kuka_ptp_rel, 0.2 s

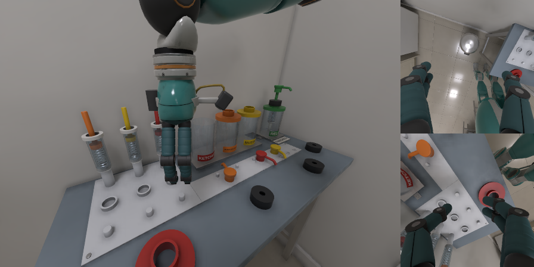R joints 95 70 -90 130 89 -72 -57, 347 -189 141, -1 0 -100, -72 70 1, 57, tips 0 -37 145, 12 36 147, -12 36 147. L joints 116 74 -86 88 -68 98 -51, 490 290 369, 0 0 -100, 0 -100 0, 126, tips 0 75 145, 12 -74 147, -12 -74 147. Torso joints 473. Base. Head -45 24. Camera 174 -65 295, 65 -64 -41, -70 -71 0

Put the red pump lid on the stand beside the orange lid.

R: PTP_REL {A1 0.27, A2 -7.35, A3 -1.95, A4 1.37, A5 -4.55, A6 1.01, A7 9.49}
R: GRIP(57.3)
L: PTP_REL {A1 0.56, A2 0.24, A3 0.24, A4 0.13, A5 0.02, A6 0.33, A7 0.15}
SET_torso({t1 -1.9})
